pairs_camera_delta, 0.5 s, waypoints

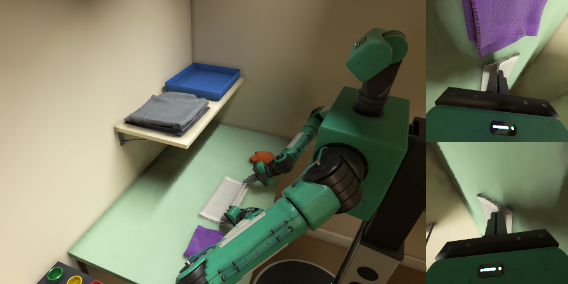R 162 194 1351, -79 46 42, 58 78 23, 2. L 50 324 1162, -52 20 83, -62 -75 -21, 3. Base. Camera 953, 2 -83 -56

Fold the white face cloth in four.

R: position x=+0 y=-1 z=-1 rotation rx=+0.0 ry=-0.1 rz=+0.1 grip=+24 | L: position x=+0 y=-1 z=-1 grip=+21 | base forward=+0 left=+0 turn_left=+0.0
